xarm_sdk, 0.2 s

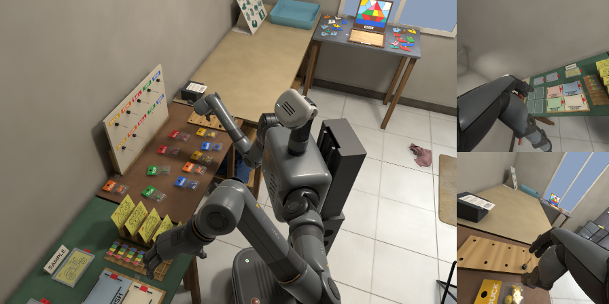R 270 -659 905, 1 -24 -97, -74 -65 15, 45, tips 17 16 124, 26 77 125, 6 77 124, -15 78 121. L 467 387 1355, 0 0 -100, -100 0 0, 96, tips 17 13 122, 29 -106 123, 6 -107 125, -18 -107 121. Base. Camera 414 778 2098, -11 -69 -71, -99 15 1
right.set_servo_cartesian([270.4, -658.9, 905.2, 171.0, -10.8, -46.9])
right.set_gripper_position(397)
right.move_thumb(16.9, 16.1, 123.6)
right.move_index(26.3, 77.2, 125.0)
right.move_middle(5.6, 77.5, 124.3)
right.move_ring(-15.3, 77.7, 120.9)
left.set_servo_cartesian([467.1, 386.7, 1354.8, 180.0, 0.0, -90.0])
left.set_gripper_position(850)
left.move_thumb(16.8, 12.6, 122.0)
left.move_index(29.1, -106.0, 123.5)
left.move_middle(5.6, -106.9, 124.6)
left.move_ring(-18.0, -107.0, 121.0)
base.move(0.0, 0.0, 0.0)

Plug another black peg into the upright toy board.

right.set_servo_cartesian([233.2, -679.6, 895.8, 175.1, -2.1, -45.9])
right.set_gripper_position(396)
right.move_thumb(17.1, 16.2, 123.6)
right.move_index(26.5, 77.1, 125.0)
right.move_middle(5.6, 76.7, 124.4)
right.move_ring(-15.6, 77.1, 121.0)
left.set_servo_cartesian([467.0, 386.8, 1354.9, 180.0, 0.0, -90.0])
